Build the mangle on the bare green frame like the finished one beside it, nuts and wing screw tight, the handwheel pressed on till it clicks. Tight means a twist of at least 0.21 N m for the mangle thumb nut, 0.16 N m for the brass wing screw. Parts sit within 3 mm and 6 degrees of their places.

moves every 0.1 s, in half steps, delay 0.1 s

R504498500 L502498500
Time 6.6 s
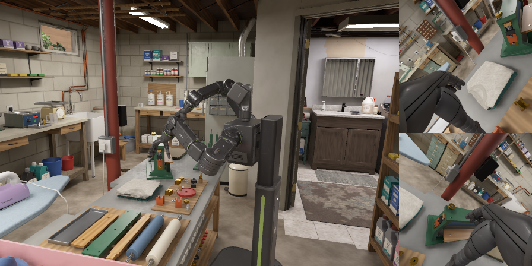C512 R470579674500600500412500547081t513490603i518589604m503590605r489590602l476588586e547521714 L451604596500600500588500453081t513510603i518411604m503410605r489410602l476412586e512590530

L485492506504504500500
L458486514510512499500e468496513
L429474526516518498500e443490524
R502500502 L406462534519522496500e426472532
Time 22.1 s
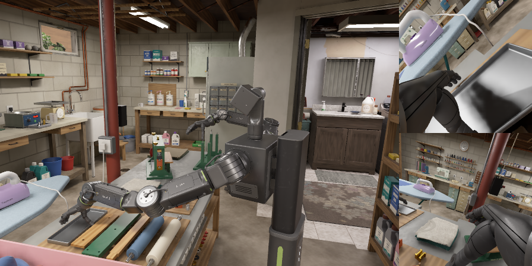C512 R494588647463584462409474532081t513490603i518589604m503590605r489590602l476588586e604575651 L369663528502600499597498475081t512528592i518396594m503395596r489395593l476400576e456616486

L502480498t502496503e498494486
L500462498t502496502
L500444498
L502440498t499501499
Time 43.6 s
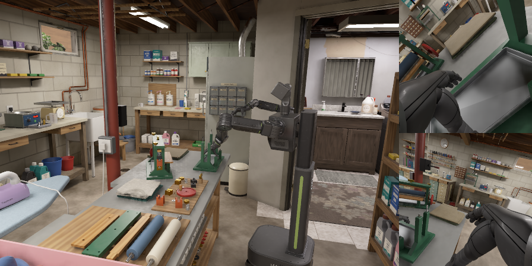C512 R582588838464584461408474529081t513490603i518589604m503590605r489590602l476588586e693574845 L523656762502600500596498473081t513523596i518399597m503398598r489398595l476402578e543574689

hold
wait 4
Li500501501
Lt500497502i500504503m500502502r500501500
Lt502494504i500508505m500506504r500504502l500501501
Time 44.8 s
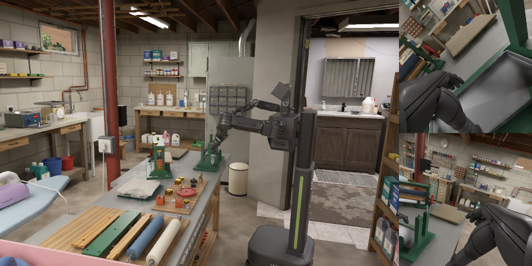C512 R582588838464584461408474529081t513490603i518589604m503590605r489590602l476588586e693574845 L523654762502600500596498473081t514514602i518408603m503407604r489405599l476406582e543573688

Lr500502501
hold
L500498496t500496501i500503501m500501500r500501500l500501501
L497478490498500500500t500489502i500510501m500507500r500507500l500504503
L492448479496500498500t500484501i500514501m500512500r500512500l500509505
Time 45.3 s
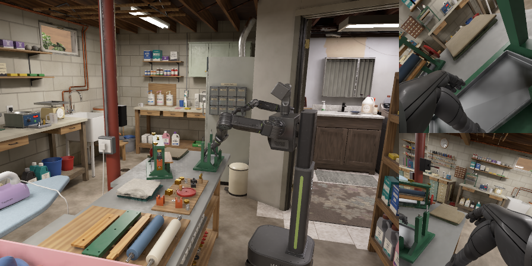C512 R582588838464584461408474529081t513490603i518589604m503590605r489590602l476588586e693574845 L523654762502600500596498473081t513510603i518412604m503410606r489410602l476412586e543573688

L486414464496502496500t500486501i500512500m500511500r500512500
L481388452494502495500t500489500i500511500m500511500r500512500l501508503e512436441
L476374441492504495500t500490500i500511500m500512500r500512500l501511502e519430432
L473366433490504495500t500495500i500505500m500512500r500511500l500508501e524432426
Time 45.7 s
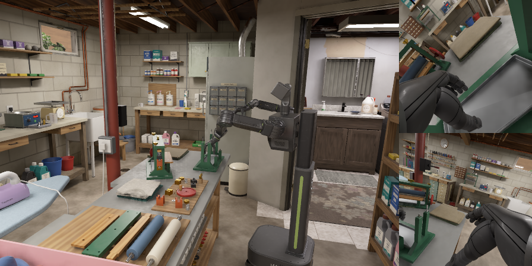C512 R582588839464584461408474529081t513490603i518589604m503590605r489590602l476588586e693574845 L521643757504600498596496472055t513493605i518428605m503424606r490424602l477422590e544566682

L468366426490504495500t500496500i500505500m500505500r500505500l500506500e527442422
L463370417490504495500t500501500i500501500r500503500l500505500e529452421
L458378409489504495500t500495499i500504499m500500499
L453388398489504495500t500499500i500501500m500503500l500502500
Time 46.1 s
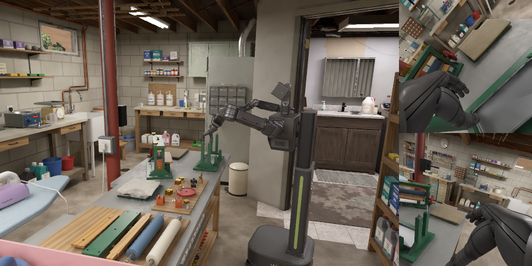C512 R582588838463584461408474529081t513490603i518589604m503590605r489590602l476588586e693574845 L516622746506600493595492471041t513487605i518435606m503433606r490434602l477432591e548556669

L448404388488504497500t500496500i500503500m500502500r500501500
L441422379488506499500t500501500i500499500
L438448371486506500500t499500500m500501500e526506428
L434472366486504502500t500501500
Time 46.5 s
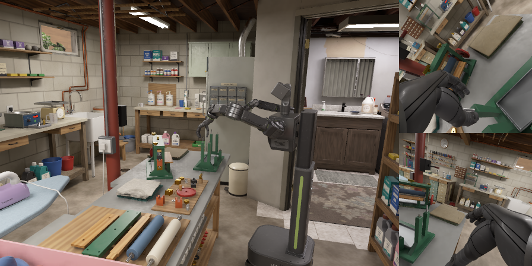C512 R582588838463584461408474529081t513490603i518589604m503590605r489590602l476588586e693574845 L508606729508599486594488469036t513485605i518437605m503435605r490435602l477434592e553554656

L432500364485502504500
L432524364485502506500
L434546366487502509500e516544441
L438562371487502511500e516546447
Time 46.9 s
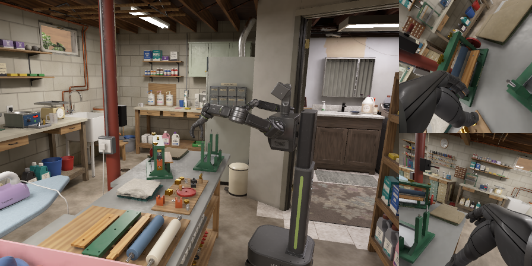C512 R582588838464584461408474529081t513490603i518589604m503590605r489590602l476588586e693574845 L496603707506598479594487468037t513485605i518436605m503436605r490435602l477434592e556558644

L441576379487500513500e513556451
L444586383487500513500e511564457
L446594387487500513500e510566463
L449600392489500513500e509566469
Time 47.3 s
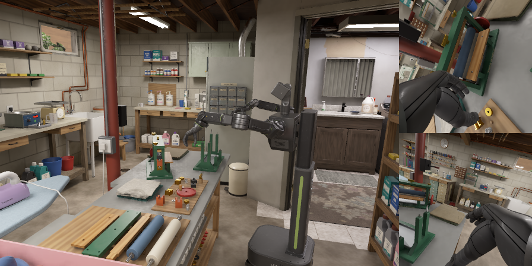C512 R582587838464584461408474529081t513490603i518589604m503590605r489590602l476588586e693574845 L486615687500596472594491468037t513485605i518436605m503436605r490435602l477434592e559567636

L451604396489500513500e509562475
L453608398488498515500e504554484
L456608405488498515500e499542494
L459604413489500513500e496540500
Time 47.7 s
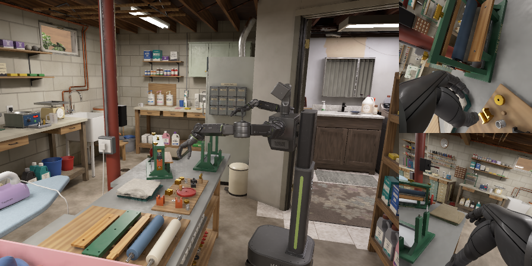C512 R582587838464584461408474529081t513490603i518589604m503590605r489590602l476588586e693574845 L477631670494594466595495469037t513485605i518436605m503436605r490435602l477434592e560577631

L466590428491500511500
L472574443493500509500
L482550464495500508500
L492528481
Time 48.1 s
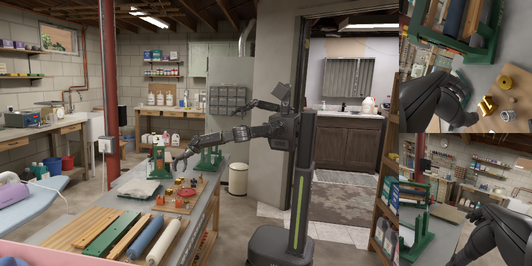C512 R582588838464585461408474529081t513490603i518589604m503590605r489590602l476588586e693574845 L470647657489591461595498469037t513485605i518436605m503436605r490435602l477434592e560582631

hold
hold
hold
hold
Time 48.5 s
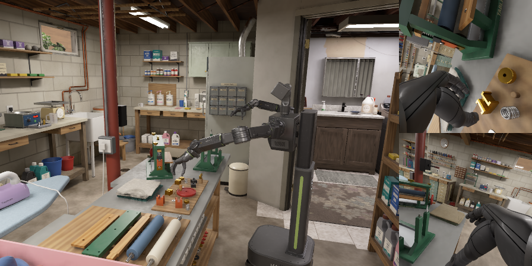C512 R582588838464584461408474529081t513490603i518589604m503590605r489590602l476588586e693574845 L469650655487591460595500469037t513485605i518436605m503436605r490435602l477434592e559583632

hold
hold
L502498502
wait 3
L502516500
L502536500
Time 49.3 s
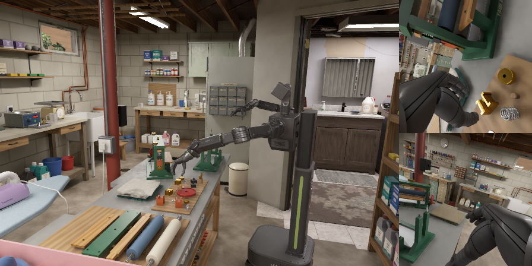C512 R582588838464585461408474529081t513490603i518589604m503590605r489590602l476588586e693574845 L469650655487591460595500469037t513485605i518436605m503436605r490435602l477434592e559583632

L502552500
L502556500
L502548500
L502538502
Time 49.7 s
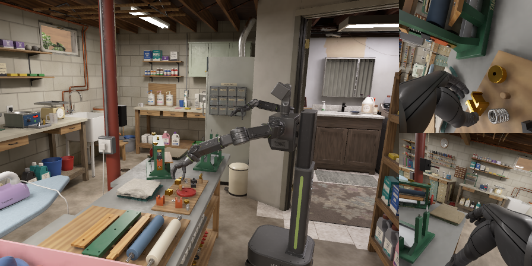C512 R582588838464585461408474529081t513490603i518589604m503590605r489590602l476588586e693574845 L469659655487591460595500469037t513485605i518436605m503436605r490435602l477434592e558586634

L502522500
hold
hold
hold
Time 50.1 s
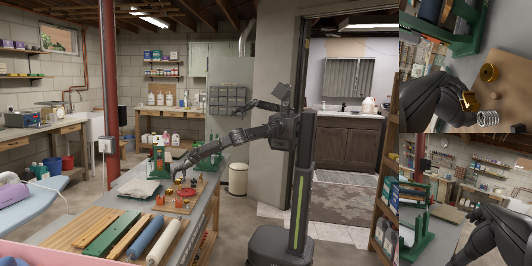C512 R582588838464585461408474529081t513490603i518589604m503590605r489590602l476588586e693574845 L469662655487591460595500469037t513485605i518436605m503436605r490435602l477434592e557587636

hold
Lt500495500i500504500m500505500r500505500l500506500
hold
Lt500495500i500504500m500505500r500505500l500505500
Lt500495500i500504500m500505500r500505500l500505500
Li500504500m500505500r500505500l500505500
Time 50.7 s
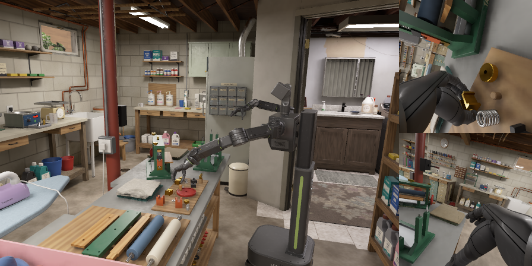C512 R582588838464584461408474529081t513490603i518589604m503590605r489590602l476588586e693574845 L469662655487591460595500469029t513481605i518439605m503441605r490440602l477439592e557587636

Lt500501500i500504501m500500499r500505500l500505500
Lt500494499i500501500m500502499r500501500
Lt501484496i500505499m500503499r500502499
L502500500t501476492i500509497m500506498r500503499
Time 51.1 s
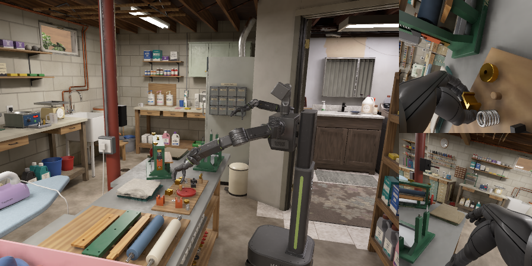C512 R582588838464584461408474529081t513490603i518589604m503590605r489590602l476588586e693574845 L469662655487591460595500469027t513482605i518442606m503442605r489444603l477445592e557587636

Lt501477492i500511497m500507498
L502494500t501477492i500513496m500508497l500501500
L502484500t500478493
L502470500i499513496
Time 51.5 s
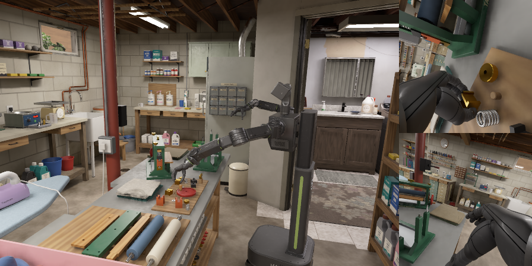C512 R582588838464584461408474529081t513490603i518589604m503590605r489590602l476588586e693574845 L469662655487591460595500469024t514478604i518441606m503443605r489443602l477445592e557587636

L502454500
L502444500
L502438500
L502446500
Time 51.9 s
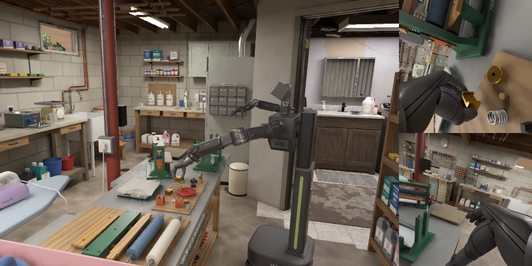C512 R582588838464585461408474529081t513490603i518589604m503590605r489590602l476588586e693574845 L469657655487591460595500469024t514478604i517442605m503443605r489444602l477446592e558586634

hold
L502482498
hold
hold
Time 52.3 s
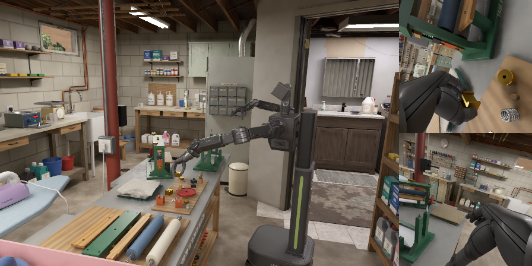C512 R582588838464584461408474529081t513490603i518589604m503590605r489590602l476588586e693574845 L469650655487591460595500469024t514478604i517442605m503443605r489444602l477446592e559584632

hold
hold
L510474521502510500500
L519452544504520502500t499478493m501507498r501504499
L529426569506530503500e520480480
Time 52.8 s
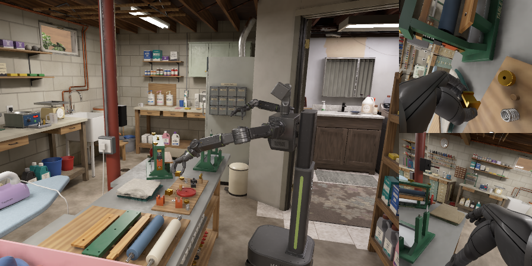C512 R582588838464585461408474529081t513490603i518589604m503590605r489590602l476588586e693574845 L469649657486591461594500467024t514478604i517442605m503443605r489444602l477446592e560584632

L537410586508538503500e518480480
L542400599508544503500e516478484
L547398606508546501500
L548398610508548501500
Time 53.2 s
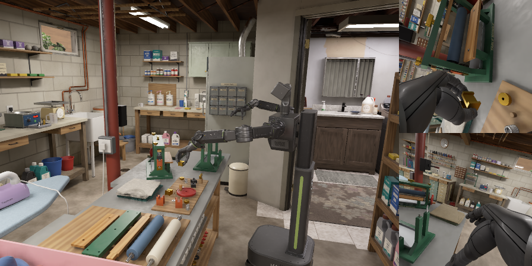C512 R582587838464584461408474529081t513490603i518589604m503590605r489590602l476588586e693574845 L475635671477592468585503448024t514479604i517442605m504443605r490444602l477446592e563581628

L552402612508548501500
L554404614508548501500
L556408617508548501500
L559412619508548501500t498477493i500512497e486470521
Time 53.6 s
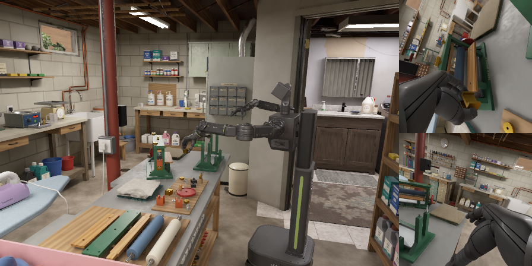C512 R582588838464585461408474529081t513490603i518589604m503590605r489590602l476588586e693574845 L482620689469593479569506428024t514479604i517442605m504443605r490444602l477446592e564578627

L561418621506548501500e481466528
L563422624506546501500e476464536
L565426626506546501500e473464541
L567432626504546500500e471462549
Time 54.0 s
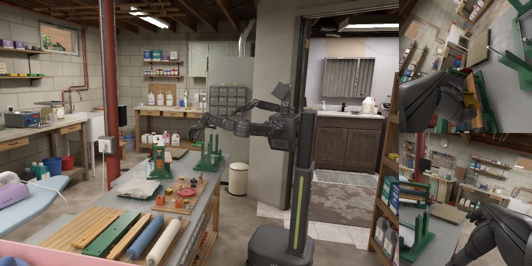C512 R582588838464585461408474529081t513490603i518589604m503590605r489590602l476588586e693574845 L491607709465593490548509413024t513479605i517442605m504443605r490444603l477446592e561574631

L569438628504546500500
L568444630502546502500
L570450632502544502500
L572458635500544502500e465464581
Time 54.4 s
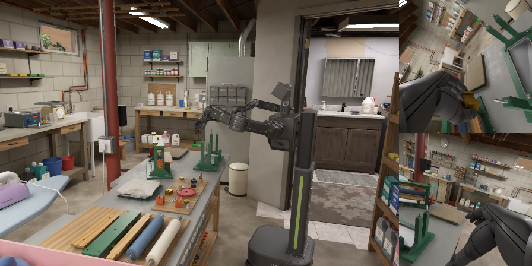C512 R582588838464585461408474529081t513490603i518589604m503590605r489590602l476588586e693574845 L502597730463593500525510404024t513479605i517442605m504443605r490444603l477446592e556568639

L572466635500542500500e468462587
L574476637498540502500
L572484637498540502500
L571494639496538504500
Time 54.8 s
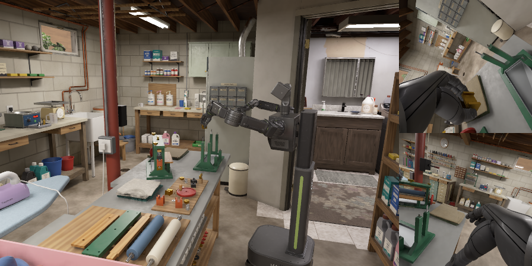C512 R582588838464585461408474529081t513490603i518589604m503590605r489590602l476588586e693574845 L513592752463593508502509400024t513479605i517442605m504443605r490444603l477446592e551562653

L569504638494536503500e479484620
L569516638493536505500e484488627
L566528636491534505500e492496632
L560536629491530507500e496508630
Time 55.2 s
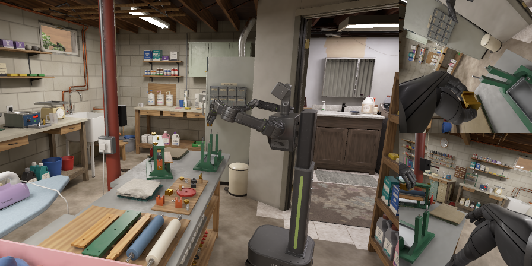C512 R582588838464585461408474529081t513490603i518589604m503590605r489590602l476588586e693574845 L524593775463592512481505402024t512479605i517442605m504443605r490444603l477446592e547559672

L552542618491526507500t500477492e503514623
L542542597493520507500e507516605
L530536574493516505500e509516583
L517524544
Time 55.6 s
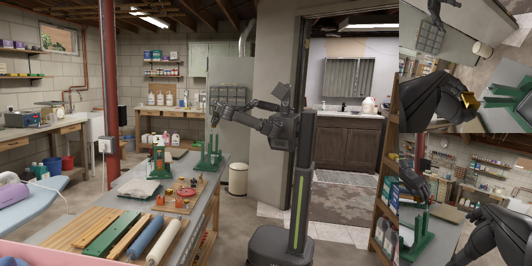C512 R582588839464584461408474529081t513490603i518589604m503590605r489590602l476588586e693574845 L532600794462592512467499406024t513479605i517442605m504443605r490443603l477446592e547560692

hold
L504504504
hold
hold
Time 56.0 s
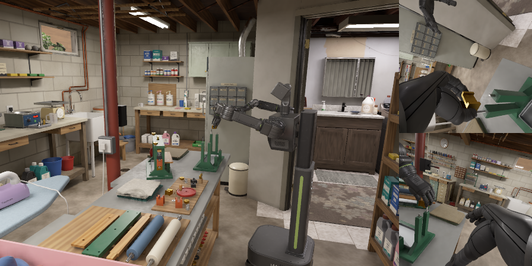C512 R582588838464584461408474529081t513490603i518589604m503590605r489590602l476588586e693575845 L533602798461592512464497407024t513479605i517442605m504443605r490443603l477446592e548561698

hold
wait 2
L501496494
hold
L501496494
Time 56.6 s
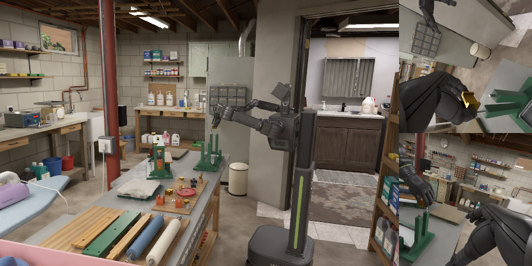C512 R582588839464584461408474529081t513490603i518589604m503590605r489590602l476588586e693575845 L533602798461591512464497407024t513479605i517442605m504443605r490443603l477446592e548561698

hold
L500498496
hold
Lt501477492m500507498
L502504496500496500500
L503516494500492500500
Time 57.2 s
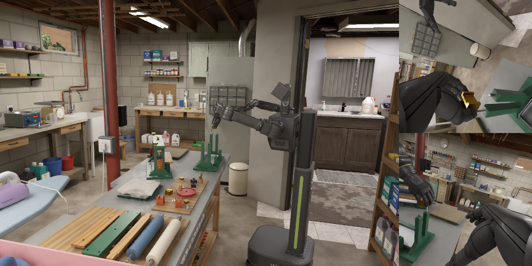C512 R582588839464584461408474529081t513490603i518589604m503590605r489590602l476588586e693575845 L533602798461591512465497407024t513479605i517442605m504443605r490443603l477446592e548561698

L503530494500490500500
L503542494
L502546496
L502544496
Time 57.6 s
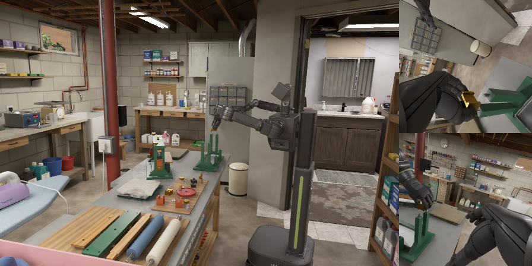C512 R582588838464584461408474529081t513490603i518589604m503590605r489590602l476588586e693575845 L534607797461592510469497405023t513478605i517442605m504443605r490443603l477446592e548562697

L502540496
L502534496
L502530496
L502528498e499508506
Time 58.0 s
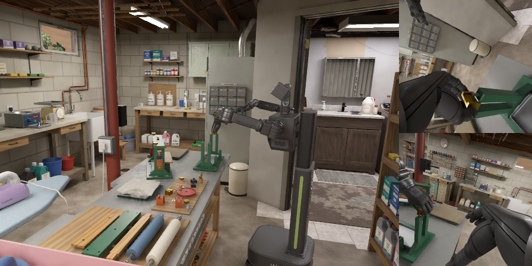C512 R582588838464584461408474529081t513490603i518589604m503590605r489590602l476588586e693575845 L534614797461592510469497405023t513478605i517442605m503443605r490443603l477446592e547565698

L500524496
L500514496
hold
hold
